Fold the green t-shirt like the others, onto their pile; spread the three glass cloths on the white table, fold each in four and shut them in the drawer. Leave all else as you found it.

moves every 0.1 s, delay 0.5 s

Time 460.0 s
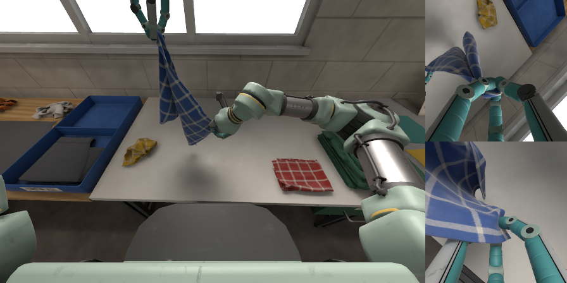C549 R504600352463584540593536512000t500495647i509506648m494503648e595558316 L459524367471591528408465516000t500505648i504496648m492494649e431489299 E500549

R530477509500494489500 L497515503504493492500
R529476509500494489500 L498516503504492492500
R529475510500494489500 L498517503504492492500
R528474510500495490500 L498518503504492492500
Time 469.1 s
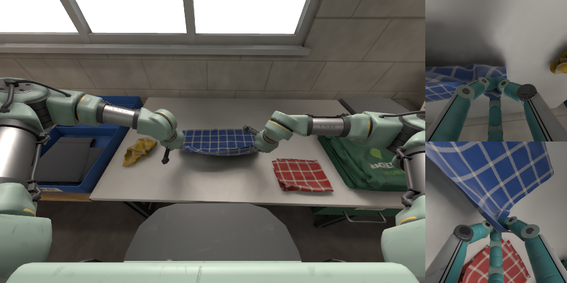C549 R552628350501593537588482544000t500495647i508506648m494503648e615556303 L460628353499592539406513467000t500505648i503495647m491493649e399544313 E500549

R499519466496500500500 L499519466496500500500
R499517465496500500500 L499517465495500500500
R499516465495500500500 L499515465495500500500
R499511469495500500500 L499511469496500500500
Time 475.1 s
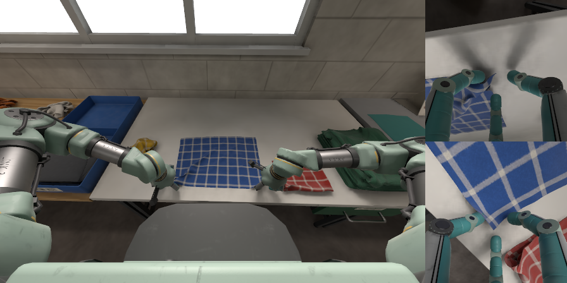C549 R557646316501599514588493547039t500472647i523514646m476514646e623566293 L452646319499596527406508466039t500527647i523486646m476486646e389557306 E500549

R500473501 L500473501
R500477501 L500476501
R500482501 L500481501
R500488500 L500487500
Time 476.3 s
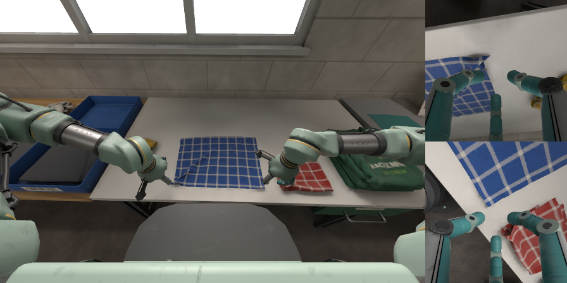C548 R559629315500599510588495547039t500472647i523514646m476514646e625556292 L449629318499596527406508466039t500527647i523486646m476486646e386543303 E500549

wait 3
R498498499500503501500 L502500499500503501500
R496497499500507501500 L505501499499506501500
R494496499500513502500 L509503498498511502500
R493495500500518502500 L512505498496515503500
R491495500500521502500 L514506498496518504500
R491495499500522502500 L514507498496519504500
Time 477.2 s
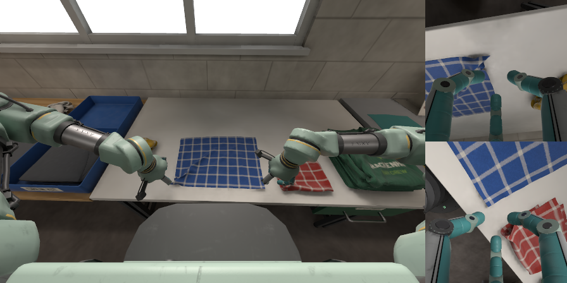C548 R559629315500599510588495547039t500472647i523514646m476514646e625556292 L449629318499596527406508466039t500527647i523486646m476486646e386543304 E500549

R490495499500522502500 L514507498496520503500
R490495498500522502500 L513507498495520503500
R489496498500523502500 L512507498495519503500
R489496498500523502500 L511508498495519503500
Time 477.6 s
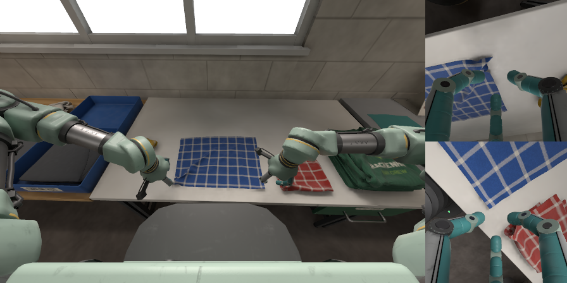C548 R557629315500599510593496537039t500472647i523514646m476514646e624557293 L451630318499597525403506475039t500527647i523486646m476486646e388543305 E500549

R489496499500523502500 L511508498496519503500
R489496499500522502500 L511509499496519503500
R487496499498522502500 L511510499496519502500
R486497499497522502500 L511511499495518502500
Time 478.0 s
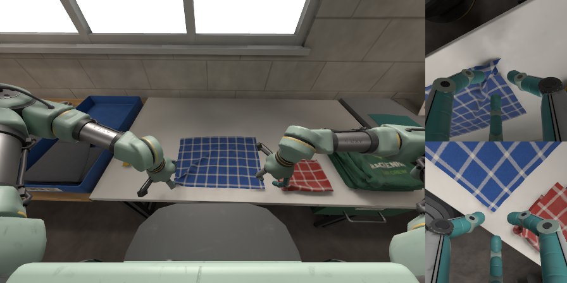C548 R554627315500599510599498513039t500472647i523514646m476514646e622559295 L456633318500598520400501497039t500527647i523486646m476486646e393544309 E500549

R484496499496522502500 L511513499495518501500
R484497499495522501500 L511513499495518501500
R483497499495522501500 L510514499496518501500
R483497499495521501500 L509513499496517501500
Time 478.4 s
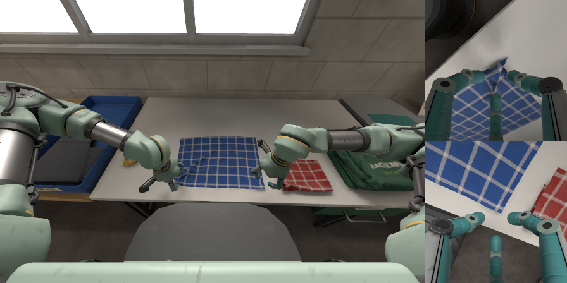C549 R551626315501600510599501487039t500472647i523514646m476514646e619561298 L460636317500599515402498518039t500527647i523486646m476486646e397545312 E500549

R485497499496518501500 L507511499496515501500
R488498499497515501500 L505510499497512500500
L503510499498508500500
L502510499
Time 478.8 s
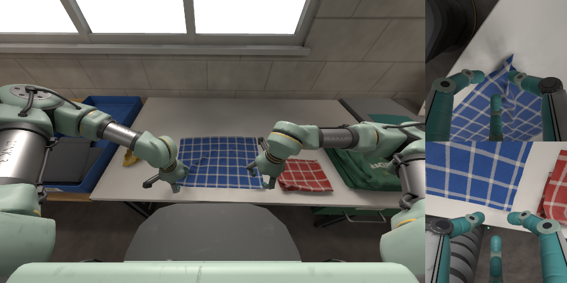C549 R546626315500600506593502463039t500472647i523514646m476514646e615563302 L463640317501600509407497538039t500527647i523486646m476486646e401548314 E500549

L501510499
L500508499
L499505499
L499502499
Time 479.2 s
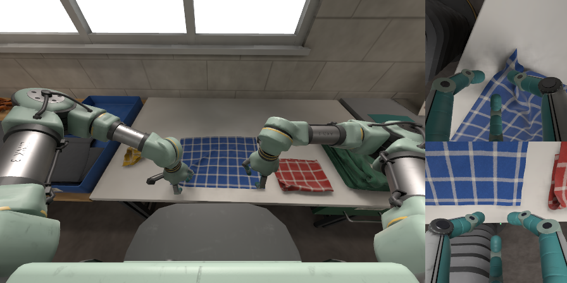C549 R542625315500600501583500444039t500472647i523514646m476514646e611565305 L466645317501600504416499554039t500527647i523486646m476486646e404551316 E500549

L499501497
L499501495
L499500492
L499500489
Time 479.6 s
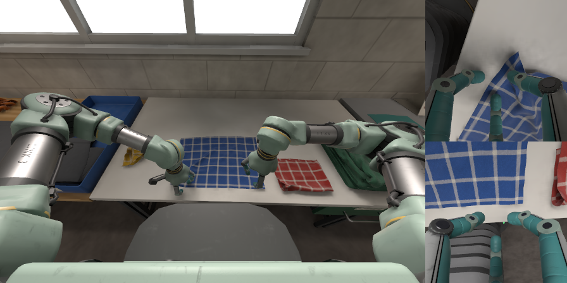C549 R541625315500600500581500441039t500472647i523514646m476514646e610566305 L466648317501600503418499557039t500527647i523486646m476486646e405554316 E500549

L498500488i501500500
L498500488i502500500
L498500488i502500501
L498500488t500501500
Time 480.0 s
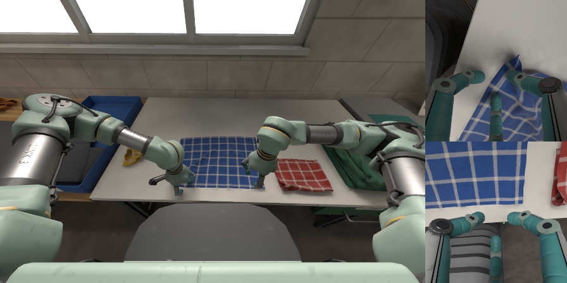C548 R541625315500600500581500441039t500472647i523514646m476514646e610566306 L466649317501600504418499557038t500527646i523486646m476486646e405555316 E500549

L499500490i500500501
L499501492
L499500494
Li502498501
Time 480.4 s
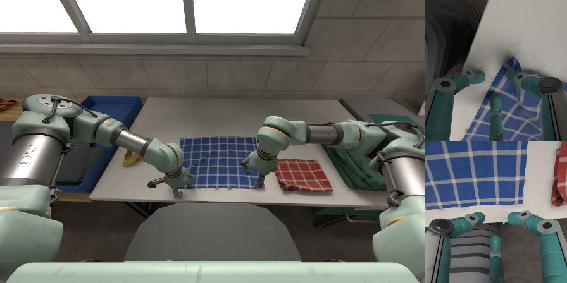C549 R541625315500600500581500441039t500472647i523514646m476514646e610566305 L466649314501600504418499557038t500527646i523487646m476486646e405555316 E500549

L499497497
L499494498i503498501
L500487498t500500501
L500480499i501500499
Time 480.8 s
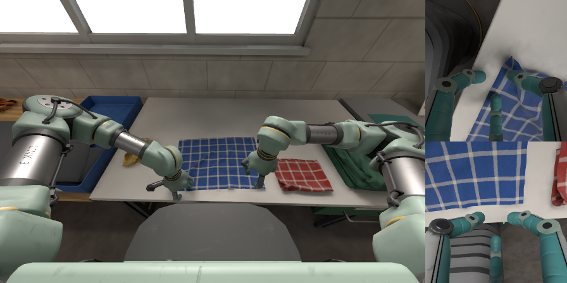C549 R541625315500600500581500441039t500472647i523514646m476514646e610566305 L466649311501600504418499557038t500528646i522488646m476486646e404555316 E500549

L500473499t500499500i500500499
L500470499
L500476499i499500500
hold
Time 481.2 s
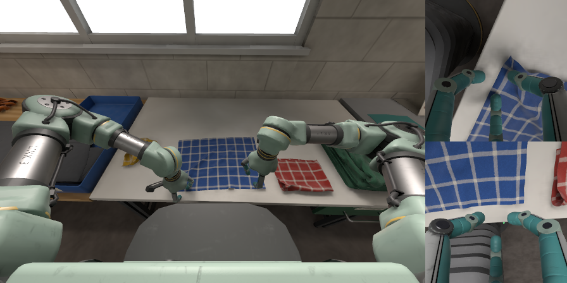C549 R541625315500600500581500441039t500472647i523514646m476514646e610566305 L466648311501600503418499557039t500528646i524486647m476486646e404555316 E500549

hold
hold
hold
R498499499500504500500t500495500i504502500m496502500 L500496504500502500500t500505500i504498500m496498500
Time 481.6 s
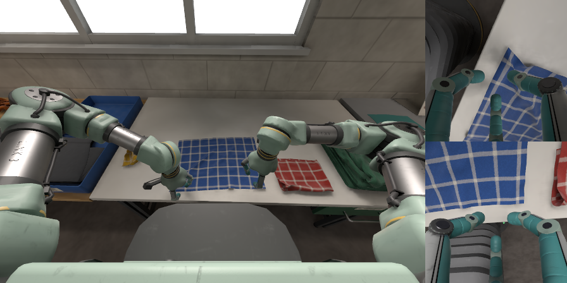C549 R541625315500600500581500441039t500472647i523514646m476514646e610566305 L466641311501600503418499557039t500527647i524486646m476486646e404549316 E500549

R496499499500509500500 L500494511501504500500
R494499499500515500500 L501491520502507500500
R492499500499520500500t500499500 L502489527502509501500
R491500500499523499500 L504488531503511501500
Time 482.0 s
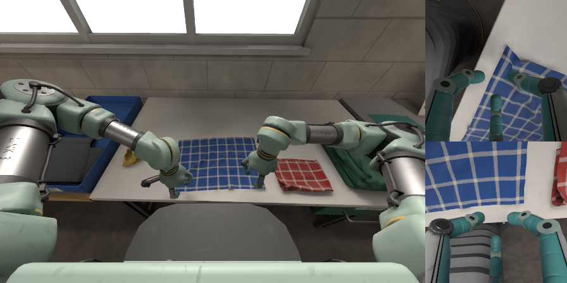C549 R541625315500600500581500441039t500472647i523514646m476514646e610566305 L466638311501600503418499557038t500527647i523486646m476486646e404546315 E500549

R490501500499525499500 L505488533503512501500
R489502500499525499500 L506490533503513500500
R488502500499526500500 L506491533503513500500
R487503499499525500500 L507492533503513500500
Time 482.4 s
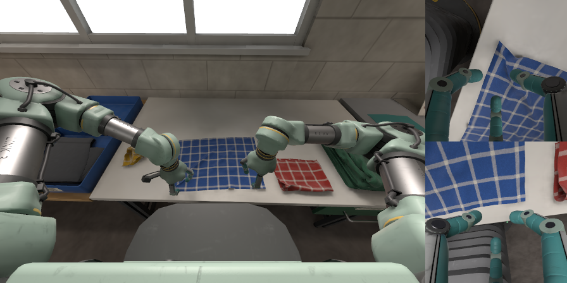C549 R540625315500600500574500433047t500468647i527516646m472516646e609567306 L466636315501600504421498561047t500532647i527484646m473484646e403545315 E500549

R487502500500525500500 L508492532503512501500
R487503499500525499500 L509493532503512501500
R487503499500525499500 L509494532503512501500
R486503500499525500500 L509496532503512500500
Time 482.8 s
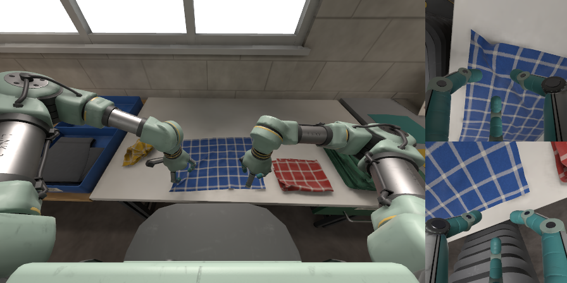C549 R536626315500600498553498415048t500468647i527516646m472516646e606570308 L467633326501600507429496571047t500532647i527484646m472484646e404542315 E500549

R486503500499525500500 L510497532503512500500
R485504500499525500500 L510497532503513501500
R485504499499525499500 L511498532503513501500
R484505499499525499500 L513499532503513501500
